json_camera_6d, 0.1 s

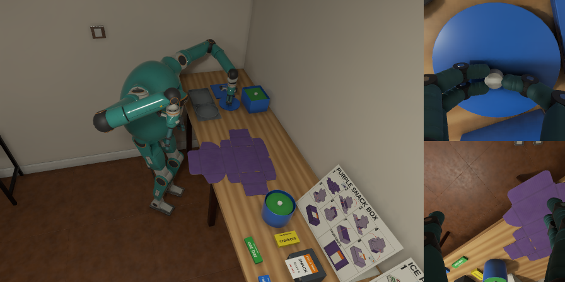R -176 -17 1361, -5 72 69, 35 -64 69, 126, tips 0 -75 146, 12 74 147, -12 74 147. L 127 -272 2062, -6 72 69, 24 -66 71, 13, tips 0 17 129, 12 -13 131, -12 -13 131. Base. Camera 1241, 5 -72 -69
{"right": {"position": [-0.176, -0.017, 1.361], "rotation": [-0.936, -0.276, 0.218, 0.348, -0.637, 0.688], "gripper": 0.126, "thumb": [0.000, -0.075, 0.146], "index": [0.012, 0.074, 0.147], "middle": [-0.012, 0.074, 0.147]}, "left": {"position": [0.127, -0.272, 2.062], "rotation": [-0.969, -0.208, 0.136, 0.242, -0.663, 0.709], "gripper": 0.013, "thumb": [0.000, 0.017, 0.129], "index": [0.012, -0.013, 0.131], "middle": [-0.012, -0.013, 0.131]}, "base": [0.000, 0.000, 0.000]}

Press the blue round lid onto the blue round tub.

{"right": {"position": [-0.176, -0.017, 1.361], "rotation": [-0.936, -0.276, 0.218, 0.348, -0.637, 0.688], "gripper": 0.126, "thumb": [0.000, -0.075, 0.146], "index": [0.012, 0.074, 0.147], "middle": [-0.012, 0.074, 0.147]}, "left": {"position": [0.128, -0.292, 2.034], "rotation": [-0.964, -0.219, 0.148, 0.258, -0.659, 0.706], "gripper": 0.000, "thumb": [0.000, 0.004, 0.122], "index": [0.012, 0.000, 0.123], "middle": [-0.012, -0.001, 0.124]}, "base": [0.000, 0.000, 0.000]}
